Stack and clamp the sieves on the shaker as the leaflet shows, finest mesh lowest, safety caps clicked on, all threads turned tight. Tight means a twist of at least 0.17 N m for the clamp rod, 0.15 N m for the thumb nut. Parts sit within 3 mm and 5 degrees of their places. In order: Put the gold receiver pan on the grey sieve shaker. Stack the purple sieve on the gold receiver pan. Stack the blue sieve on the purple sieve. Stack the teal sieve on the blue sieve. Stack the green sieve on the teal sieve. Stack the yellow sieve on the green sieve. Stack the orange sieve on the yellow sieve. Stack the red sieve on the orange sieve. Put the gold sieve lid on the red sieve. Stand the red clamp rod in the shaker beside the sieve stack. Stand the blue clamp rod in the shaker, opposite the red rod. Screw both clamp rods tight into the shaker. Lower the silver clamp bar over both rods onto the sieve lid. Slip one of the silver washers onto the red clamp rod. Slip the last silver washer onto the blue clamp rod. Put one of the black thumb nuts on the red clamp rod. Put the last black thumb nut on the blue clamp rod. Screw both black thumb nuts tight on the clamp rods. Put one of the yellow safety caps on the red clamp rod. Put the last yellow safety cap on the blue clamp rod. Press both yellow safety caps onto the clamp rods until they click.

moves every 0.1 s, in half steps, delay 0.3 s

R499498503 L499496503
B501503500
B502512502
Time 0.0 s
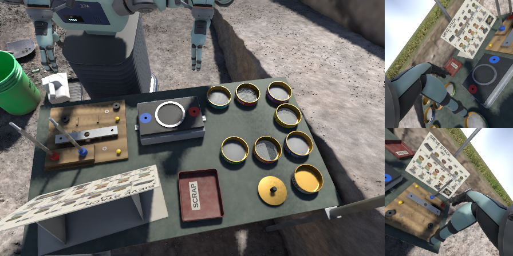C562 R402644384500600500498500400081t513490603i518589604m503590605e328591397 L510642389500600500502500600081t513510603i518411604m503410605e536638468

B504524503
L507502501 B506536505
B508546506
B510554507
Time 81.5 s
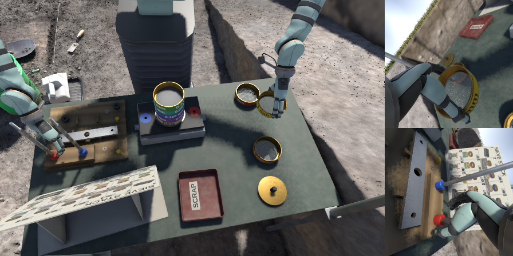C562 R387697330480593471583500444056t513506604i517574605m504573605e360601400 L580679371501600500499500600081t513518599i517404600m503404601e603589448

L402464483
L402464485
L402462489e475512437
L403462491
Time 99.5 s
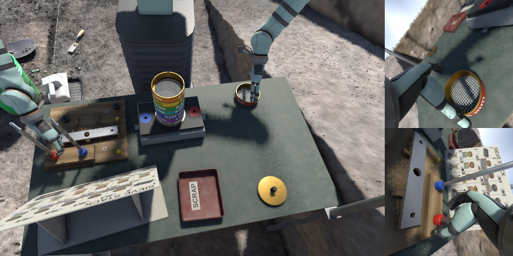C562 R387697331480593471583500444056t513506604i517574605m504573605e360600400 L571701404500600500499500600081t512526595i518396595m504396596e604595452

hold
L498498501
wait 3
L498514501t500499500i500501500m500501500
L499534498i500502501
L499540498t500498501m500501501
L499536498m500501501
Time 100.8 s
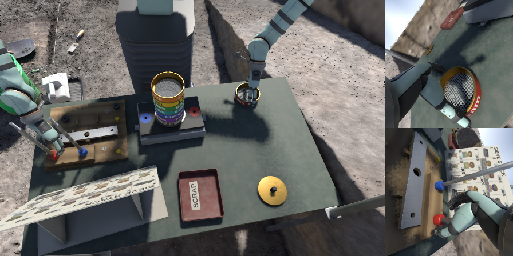C562 R387697331480593471583500444056t513506604i517574605m504573605e360600400 L571709403500600500499500600081t512524595i518398596m504397597e604603449

Lt500493504i500506504m500508505
Lt500490506i500507504m500505503
Lt500496503i500507504m500505503
Lt501503498i500503501m499500500
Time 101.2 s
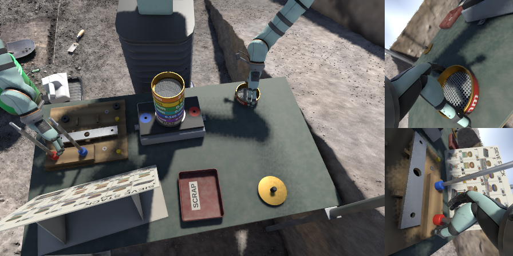C562 R387697331480593471583500444056t513506604i517574605m504573605e360600400 L571710403500600500499500600081t512523596i518399597m504398598e604604449

Lt501498500i500506502m500502500
Lt501489504i500509503m500504501
Lt500484506i500510504m500505501
hold
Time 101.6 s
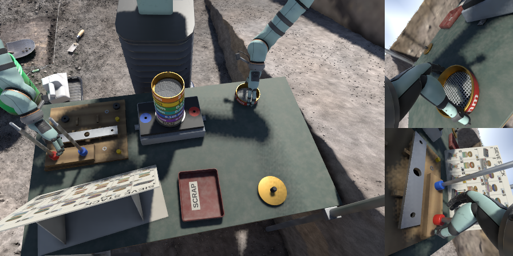C562 R387697331480593471583500444056t513506604i517574605m504573605e360600400 L571710403500600500499500600081t512521598i518402600m503403601e604604449

Lt500485505i499512504m500505502
Lm500506502
hold
hold
L500474500
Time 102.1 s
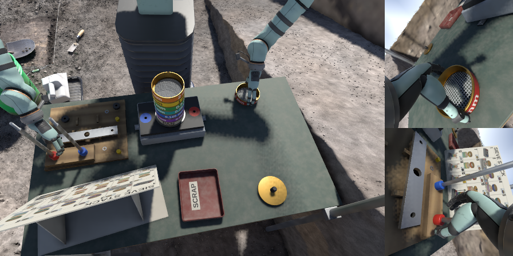C562 R387697331480593471583500444056t513506604i517574605m504573605e360600400 L571710403500600500499500600081t513518599i518404600m503405602e604604449

L498448496
L494422485500498500500
L488406472
L481406456500498500500t498486504m501506501
L475414441500496500500
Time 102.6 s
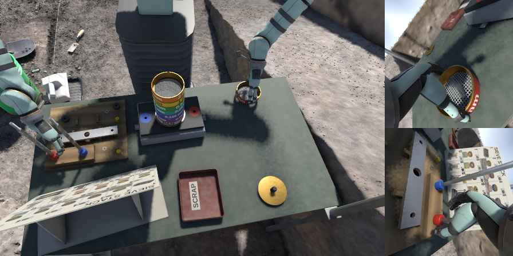C562 R387697330480593471583500444056t513506604i517574605m504573605e360600400 L571705403500600500499500600081t513518599i518405600m503405602e604599450

L472426429
L471438421500496500500e493486462
L468446414
L464454411498496501500
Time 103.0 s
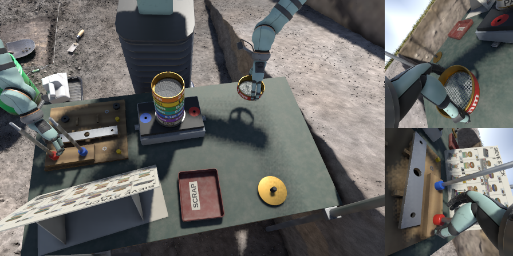C562 R387697331480593471583500444056t513506604i517574605m504573605e360600400 L567685393500600500496500600081t512518599i518404600m503405602e604588452

L464460409
L464464409
L459464409498496501500
L454464413e463500422
